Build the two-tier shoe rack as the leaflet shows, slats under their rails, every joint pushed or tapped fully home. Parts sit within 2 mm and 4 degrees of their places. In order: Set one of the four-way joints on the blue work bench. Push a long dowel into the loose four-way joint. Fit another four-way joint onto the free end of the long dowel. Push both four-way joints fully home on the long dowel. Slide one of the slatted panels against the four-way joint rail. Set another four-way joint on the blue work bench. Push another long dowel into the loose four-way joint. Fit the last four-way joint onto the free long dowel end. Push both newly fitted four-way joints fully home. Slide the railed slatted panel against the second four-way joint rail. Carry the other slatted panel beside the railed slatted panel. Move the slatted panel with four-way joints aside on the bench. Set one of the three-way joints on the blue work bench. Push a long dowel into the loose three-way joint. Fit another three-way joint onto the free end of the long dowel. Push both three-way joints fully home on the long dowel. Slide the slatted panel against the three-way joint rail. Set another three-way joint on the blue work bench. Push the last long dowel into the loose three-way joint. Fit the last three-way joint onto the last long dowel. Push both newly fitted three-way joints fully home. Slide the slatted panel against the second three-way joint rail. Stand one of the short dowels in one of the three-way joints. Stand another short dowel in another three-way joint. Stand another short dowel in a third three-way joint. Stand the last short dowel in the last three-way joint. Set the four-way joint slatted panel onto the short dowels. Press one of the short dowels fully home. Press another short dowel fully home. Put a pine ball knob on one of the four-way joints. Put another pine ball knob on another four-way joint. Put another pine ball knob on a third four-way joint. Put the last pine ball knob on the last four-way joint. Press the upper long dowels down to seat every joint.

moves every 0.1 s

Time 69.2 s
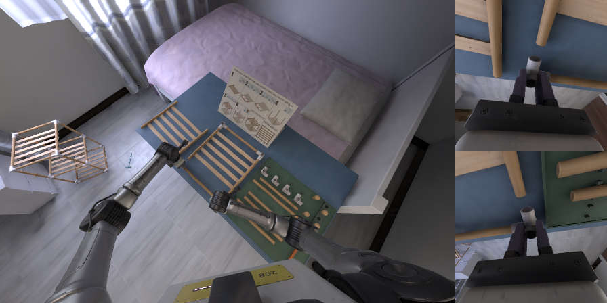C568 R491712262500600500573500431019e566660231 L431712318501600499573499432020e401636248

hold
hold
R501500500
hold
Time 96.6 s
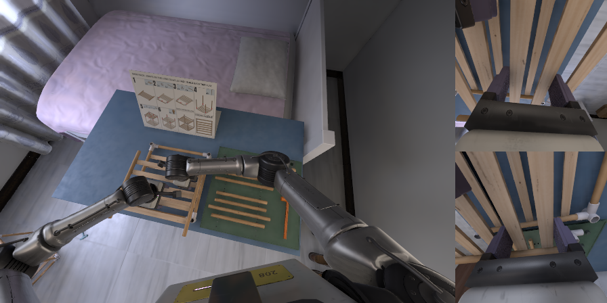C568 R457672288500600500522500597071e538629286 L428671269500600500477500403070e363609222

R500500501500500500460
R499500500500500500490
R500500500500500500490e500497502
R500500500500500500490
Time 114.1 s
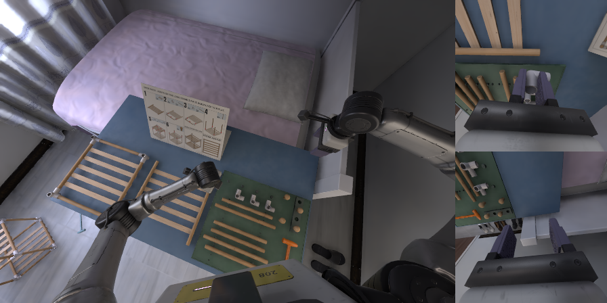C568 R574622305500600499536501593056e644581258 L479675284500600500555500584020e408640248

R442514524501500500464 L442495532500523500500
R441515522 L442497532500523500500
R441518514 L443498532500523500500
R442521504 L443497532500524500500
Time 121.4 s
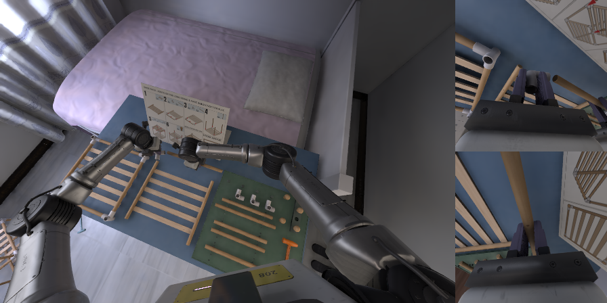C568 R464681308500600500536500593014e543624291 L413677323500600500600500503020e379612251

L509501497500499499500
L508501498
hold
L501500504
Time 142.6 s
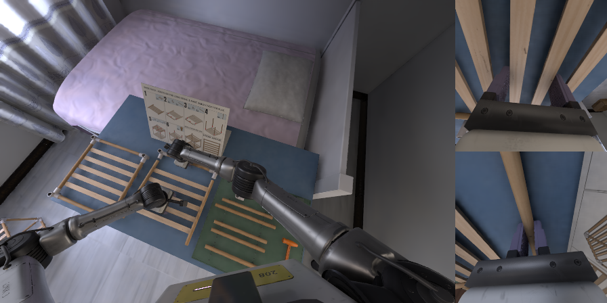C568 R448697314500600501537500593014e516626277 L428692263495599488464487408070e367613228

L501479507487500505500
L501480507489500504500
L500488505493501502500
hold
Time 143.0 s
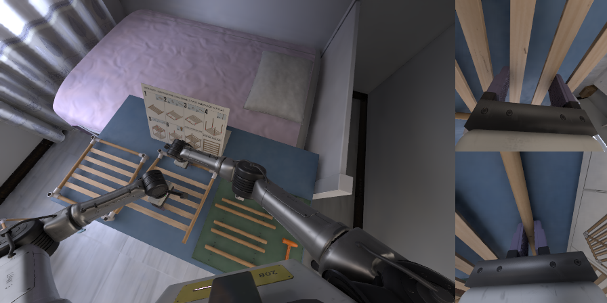C568 R448697314500600501537500593014e516626277 L428684266490596473465471411070e369612235

hold
hold
L500499500
hold
hold
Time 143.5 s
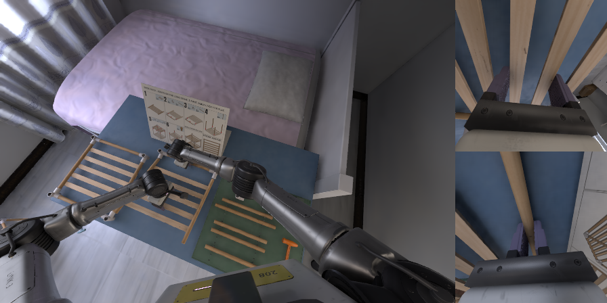C568 R448697314500600500537500593014e516626277 L428684266489596472464471411070e369612236

L501502503
L502504505
L502502505
L501500504500500500500
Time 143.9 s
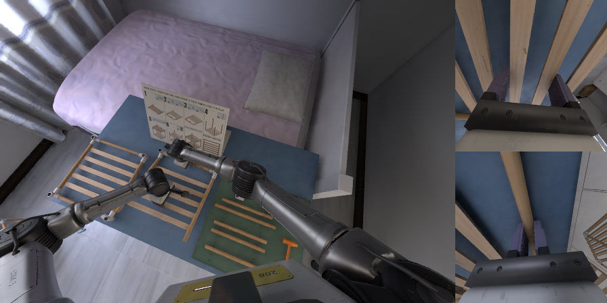C568 R448697315500600501538499593014e516626277 L429685267489596473465471411070e370612236

R500500499 L499499504
R500500499499499500500
R500500499 L500498502
L502498501
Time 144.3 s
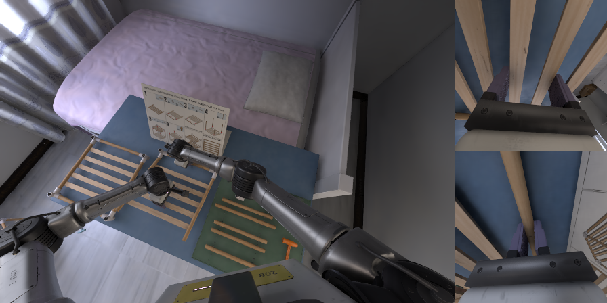C568 R448697315500600500537500593014e516626277 L429685268489595472464470412070e371612237

L503498501
L503498501
L500497502501500500500
L498497502
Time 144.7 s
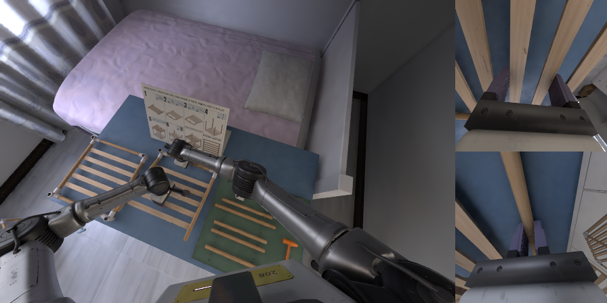C568 R448697314500600500537500593014e516626277 L429684268489595472465470411070e371612237

L498501501503500499500
L500505500507500498500
L501513500511500497500e495500490
L501521501514500496500e496502487
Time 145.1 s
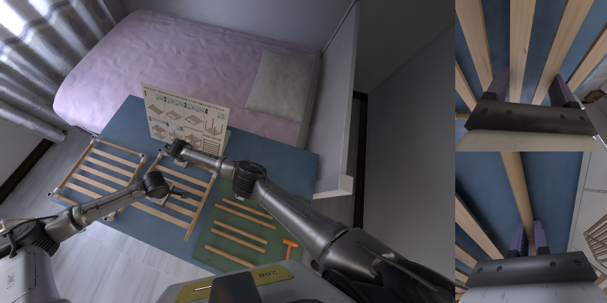C568 R448696314499600500537500593014e517626277 L429688268493598482464481409070e369612235

L500524502515500495500
L500522503514500495500
L502514506509500497500
L504505509
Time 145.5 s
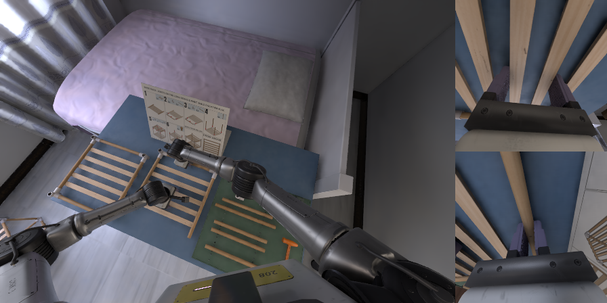C568 R448697314500600500537500593014e516626277 L430696270499600499463499407070e369614229

L505500512
L503500511
L502501507
L501501504501499499500
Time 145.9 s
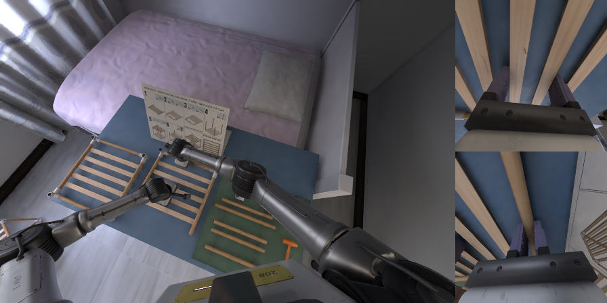C568 R448697315500600500537500593014e516626277 L431697273499600499463499407070e370616231

L500501500
L499501498
L499500498500499499500
hold
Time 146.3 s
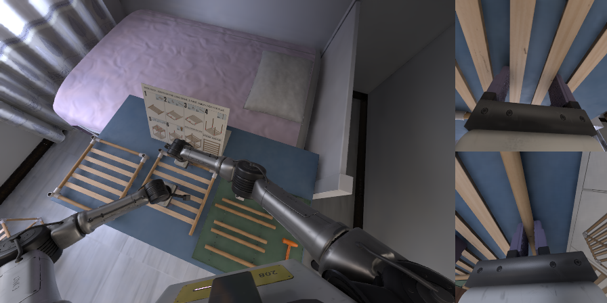C568 R448697315500600500537500593014e516626277 L431697272500600500463500407070e370616230

hold
hold
R499500499500500500520 L500500501500500500514
hold
hold
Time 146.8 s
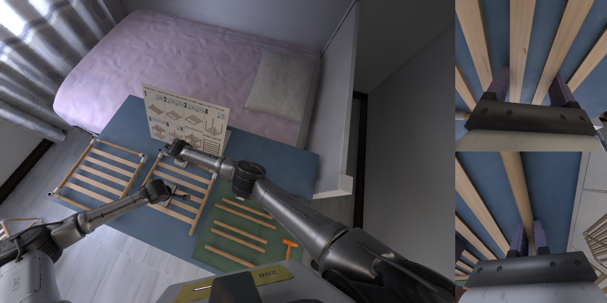C568 R448697315500600500537500593016e516626277 L430697272499600501463500407072e370616230

L500500500
hold
hold
hold
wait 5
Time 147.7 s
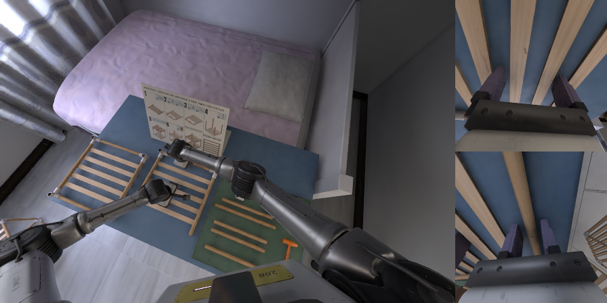C568 R448697314500600500537500593034e516626277 L430697272500600500463500407084e370616230

R500486500 L500486500
R502471500 L503471500500498500466
R513462501e531504519 L517465500500489500500
R528461499e544507521 L534468499500480500500
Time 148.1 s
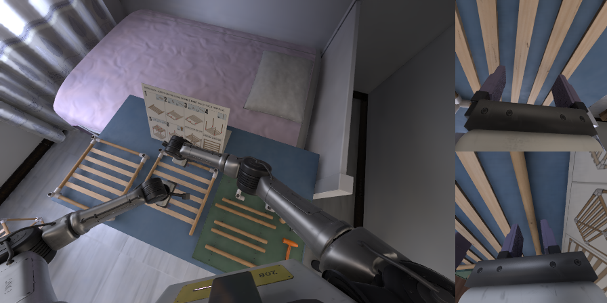C568 R449686314500600500537500593034e523627281 L433687272499600501469500405084e369613231

R547467497 L553478498500471499500
R557473496 L563488497500466499500
R558478496 L567493496499463500500
R551481497 L566493496499463500500
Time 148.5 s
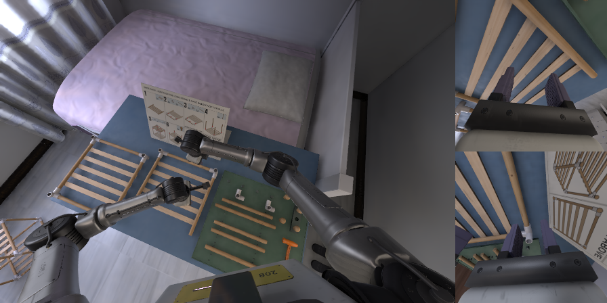C568 R470673312500600501537499593034e548631286 L457680270500600500516500401053e382626239

R531489498 L565493497500463500500e556538518
R511497498 L565493497500462500500e561536515
L564493496500462500500
L564493496500463500500
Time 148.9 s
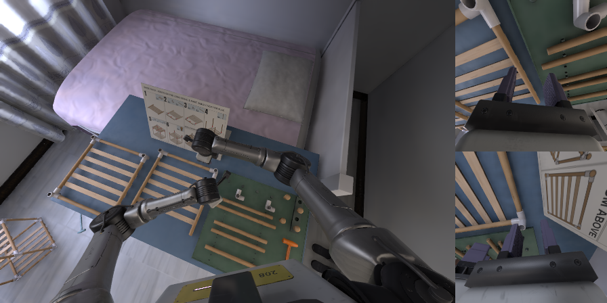C568 R478670312500600500537500593034e556632286 L485677268500600500566500425050e408642244

L561495496500466500500e561520506
L552499498500471500500e548507514
L534509499501479500500e528499513
L518516499501487500500e514500504
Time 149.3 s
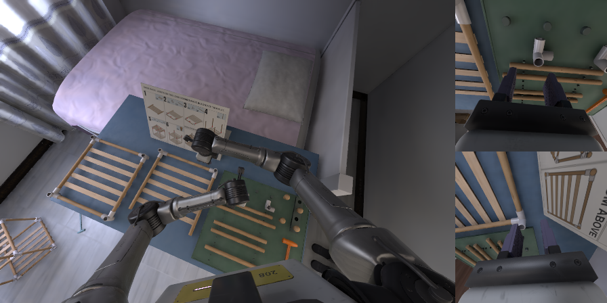C568 R479671312500600500537500593034e556632286 L507677266500600500591500459050e429647248

L507513499
hold
L500500500500500499500
hold
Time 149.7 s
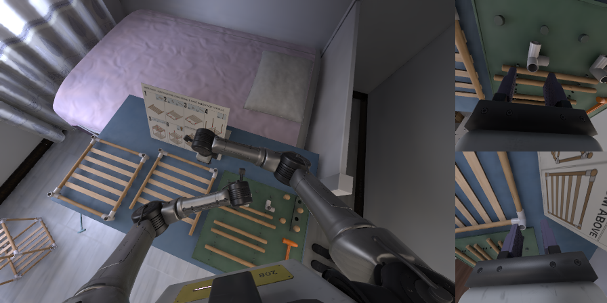C568 R478671312500600500537500593034e556632286 L509681266500600500593500463050e431648247

hold
hold
hold
L502513506500500500484
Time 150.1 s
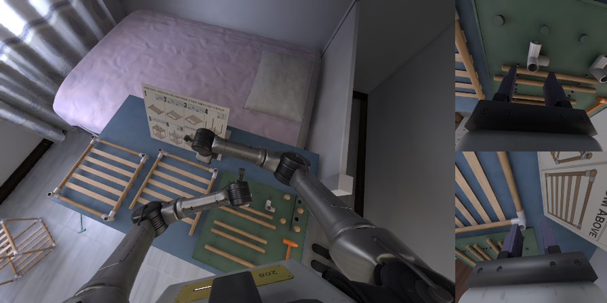C568 R478671312500600500537500593034e556632286 L509681266500600500593500463050e431648247

L504526511500499500500
L504525508
L502515502500500500460
L500508500500500500460
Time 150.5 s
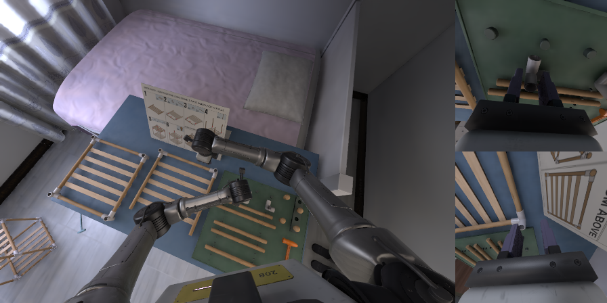C568 R478671312500600500537500593034e556632286 L511690269500600500593500464026e432649246

hold
L500501500
hold
hold
R518500499 L500488500
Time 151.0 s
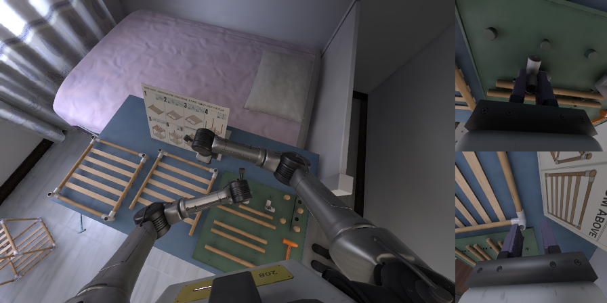C568 R478671312500600500537500593034e556632286 L511690269500600500593500464020e432649246

R538500498 L500474500
R552500497 L502463500
R554500496 L502461500e501490517
R549500497 L499474501e500490516
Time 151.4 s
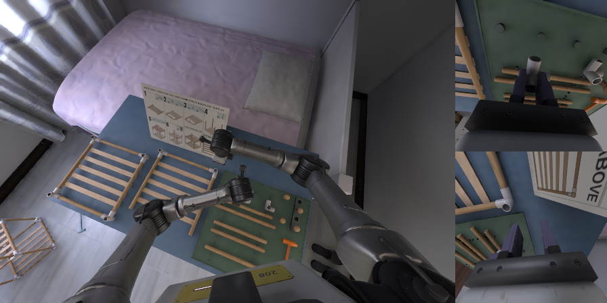C568 R497670310500600500537500593034e574633284 L511677269500600500593500464020e432646250

R542500498 L499491501e500495508
R526500498
hold
L499500500
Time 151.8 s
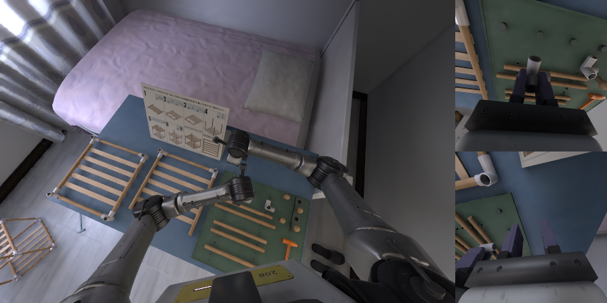C568 R509670309500600500537500593034e586633281 L511674269500600500593500464020e432645252

hold
hold
hold
R500501500
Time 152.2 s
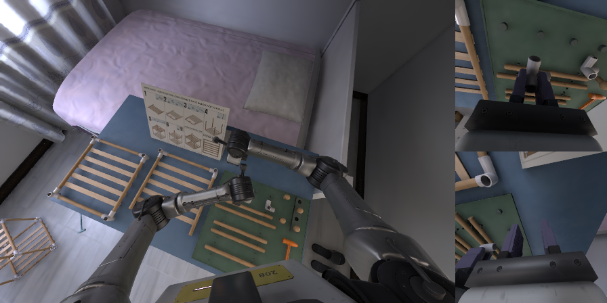C568 R509670309500600500537500593034e586633281 L511674269500600500593500464020e432645252

R500501500 L500500500
hold
hold
hold
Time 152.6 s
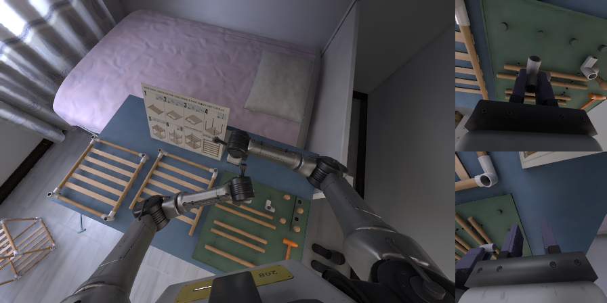C568 R509671309500600500537500593034e586633281 L511674269500600500593500464020e433645252

L500500500
B497501504
B490505516
B480512532
B471518548
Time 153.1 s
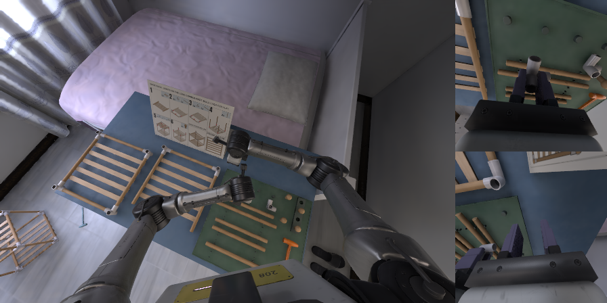C568 R510671309500600500537500593034e585633281 L511674269500600500593500464020e432645252

B464523560
B461527567
B462530568
B465530565
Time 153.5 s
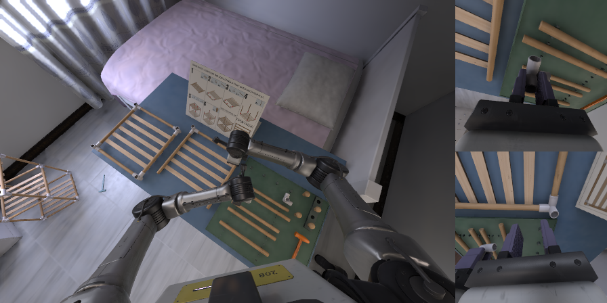C568 R509671309500600500537500593034e586633281 L511674269500600500593500464020e433645252

B471527557
B479522545
B487515529
hold
